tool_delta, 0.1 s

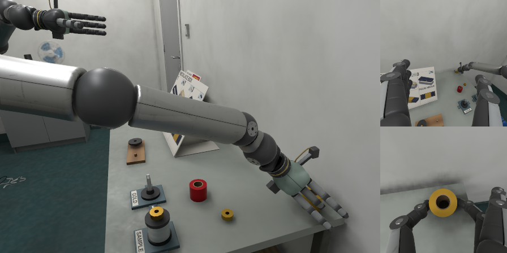R 304 441 525, 67 73 14, 20 0 -98, 46, tips 0 -33 145, 23 94 136, 0 31 146, -23 95 136. L -319 -14 839, 98 15 -12, -12 -2 -99, 126, tips 0 76 145, 23 -74 147, 0 -74 147, -23 -74 147. Base. Camera 476, -2 39 92, 100 5 0

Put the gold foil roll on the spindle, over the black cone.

R502501498500500500485t500509498i500494504m500487497r500494504 L500500500500500500500 B500500500
